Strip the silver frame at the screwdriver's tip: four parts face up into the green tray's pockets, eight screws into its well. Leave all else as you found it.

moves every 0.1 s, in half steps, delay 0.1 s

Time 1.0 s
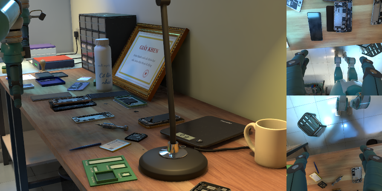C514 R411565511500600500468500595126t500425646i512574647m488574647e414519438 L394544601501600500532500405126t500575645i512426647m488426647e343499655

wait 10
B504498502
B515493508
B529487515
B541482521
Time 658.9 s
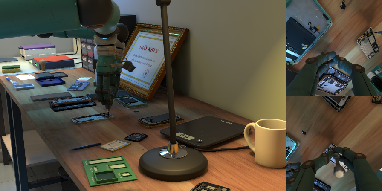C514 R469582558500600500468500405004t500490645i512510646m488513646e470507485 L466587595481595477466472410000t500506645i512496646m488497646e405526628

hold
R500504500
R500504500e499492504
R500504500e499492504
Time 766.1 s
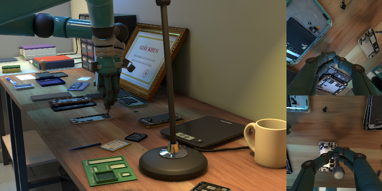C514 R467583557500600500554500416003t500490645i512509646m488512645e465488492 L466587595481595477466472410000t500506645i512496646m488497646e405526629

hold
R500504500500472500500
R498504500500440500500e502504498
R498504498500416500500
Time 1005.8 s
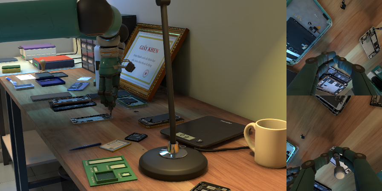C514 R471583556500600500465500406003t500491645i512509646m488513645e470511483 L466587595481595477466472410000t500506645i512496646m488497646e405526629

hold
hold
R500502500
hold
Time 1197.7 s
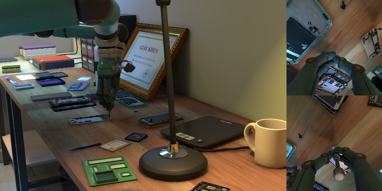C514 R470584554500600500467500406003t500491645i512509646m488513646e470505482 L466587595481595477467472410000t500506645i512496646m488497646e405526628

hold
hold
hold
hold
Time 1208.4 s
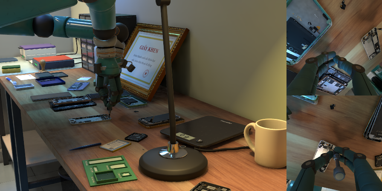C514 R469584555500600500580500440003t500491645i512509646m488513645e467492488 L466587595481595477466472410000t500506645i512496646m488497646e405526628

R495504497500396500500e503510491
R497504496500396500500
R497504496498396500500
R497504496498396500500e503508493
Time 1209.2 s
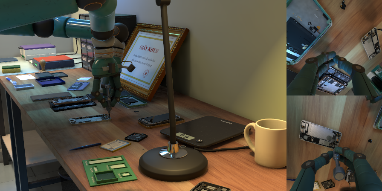C514 R467584554500600500574500568003t500491645i512509646m488513645e468497485 L466587595481595477467472410000t500506645i512496646m488497646e405526628

hold
hold
hold
hold
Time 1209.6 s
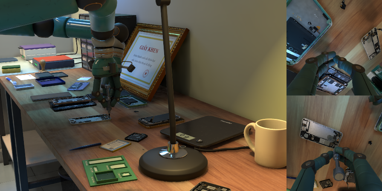C514 R467584554500600500572500569003t500491645i512509646m488513645e468497485 L466587595481595477467472410000t500506645i512496646m488497646e405526628

hold
hold
hold
hold
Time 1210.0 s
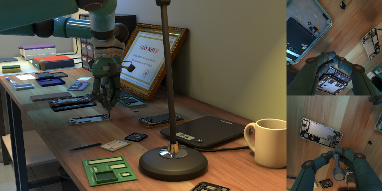C514 R467584554501600500572500569003t500491645i512509646m488513645e468497485 L466587595481595477466472410000t500506645i512496646m488497646e405526628

hold
hold
hold
R500504500500496500500
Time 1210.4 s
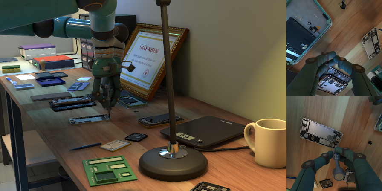C514 R467584554501600500572500569003t500491645i512509646m488513645e468497485 L466587595481595477466472410000t500506645i512496646m488497646e405526628

R500504498500470500500
R499504496500440502500e501502496
R499504494498416502500
R499504496498402500500
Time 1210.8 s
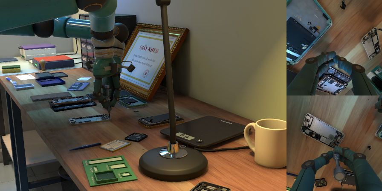C514 R467584554500600500549500587003t500491645i512509646m488513645e468497484 L466587595481595477466472410000t500506645i512496646m488497646e405526629

R499504496498396500500e501506496
R501504494498396500500
R501504496498394500500
R504504497500394500500
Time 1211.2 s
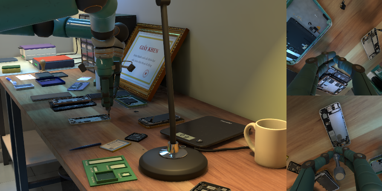C514 R468584553500600500476500597003t500491645i512509646m488513645e469499483 L466587595481595477467472410000t500506645i512496646m488497646e405526628

R504504497500394500500e501506496
R504504497498402500500
R502502498498440500500
R500498500500478500500
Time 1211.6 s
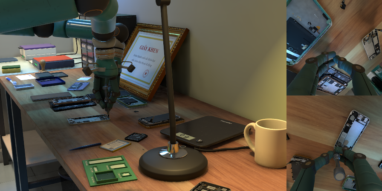C514 R468584553500600500418500557003t500491645i512509646m488513645e469500482 L466587595481595477467472410000t500506645i512496646m488497646e405526628

Rt500518491i500492497m500479491
R500500500t500514493i500495498m500482492
hold
hold
hold
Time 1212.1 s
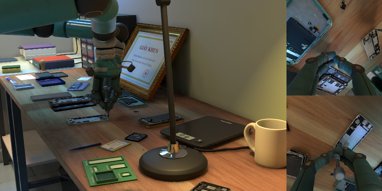C514 R468584553500600500416500554004t500490645i512509646m488513646e469500482 L466587595481595477467472410000t500506645i512496646m488497646e405526628

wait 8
R500496500
R500494500
R502496500
R502498502
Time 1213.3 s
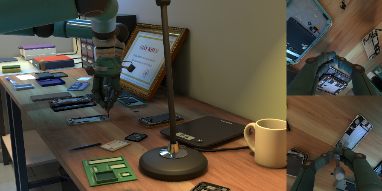C514 R468583553500600500416500554004t500490645i512509646m488513646e469500482 L466587595481595477466472410000t500506645i512496646m488497646e405526628

R502502502
hold
R500504500
R500504500
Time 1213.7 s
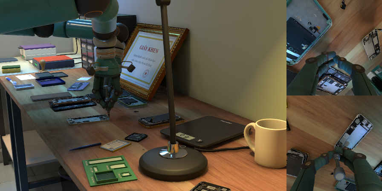C514 R469584553500600500416500554004t500490645i512509646m488513646e469500482 L466587595481595477467472410000t500506645i512496646m488497646e405526628

hold
hold
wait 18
R500494500
R500488500
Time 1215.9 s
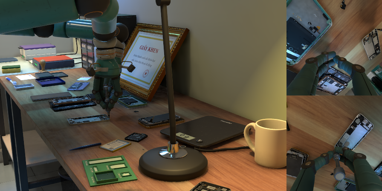C514 R469584553500600500416500554004t500490645i512509646m488513646e469501482 L466587595481595477467472410000t500506645i512496646m488497646e405526628

R500490500
hold
R496500501
R492500501
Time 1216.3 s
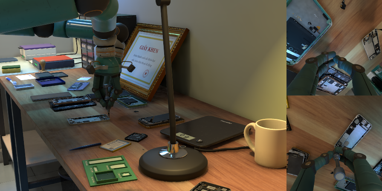C514 R469583553500600500416500554004t500490645i512509646m488513646e469500482 L466587595481595477467472410000t500506645i512496646m488497646e405526628

hold
R498502500
R500504500
R500506500
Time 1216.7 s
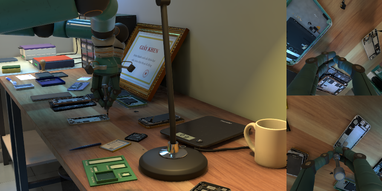C514 R468583553500600500416500554004t500490645i512509646m488513646e469500482 L466587595481595477467472410000t500506645i512496646m488497646e405526628

hold
R500504500
hold
hold
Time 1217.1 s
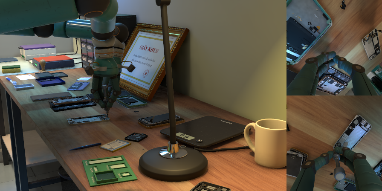C514 R468583553500600500416500554004t500490645i512509646m488513646e469500482 L466587595481595477466472410000t500506645i512496646m488497646e405526628

Rt500517492i500493497m500481491
Rt500519490i500491496m500479490
Rt500521489i500490496m500477489
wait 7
R500500500
R500498500
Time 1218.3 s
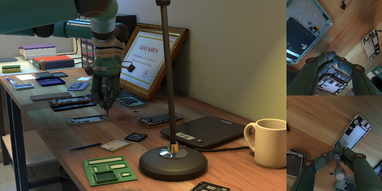C514 R468584553500600500416500554003t500491645i512509646m488513645e469500482 L466587595481595477466472410000t500506645i512496646m488497646e405526628

Rt500518491i500492497m500479490
Rt500514493i500495498m500482492
hold
R500502500
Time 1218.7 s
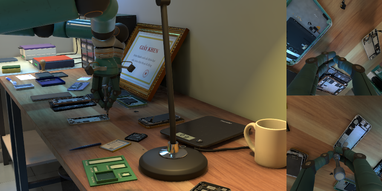C514 R468583553500600500416500554004t500490645i512509646m488513646e469500482 L466587595481595477466472410000t500506645i512496646m488497646e405526628

hold
R500504500
hold
Rt500515493i500494498
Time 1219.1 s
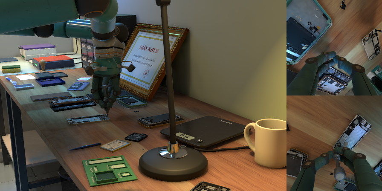C514 R468584553500600500416500554004t500490645i512509646m488513646e469500482 L466587595481595477466472410000t500506645i512496646m488497646e405526628

Rt500518491i500492497m500480491
Rt500520490i500491496m500478490
Rt500521489i500490496m500477489
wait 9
R500504500500470500500
R500504500498438500500e500498500
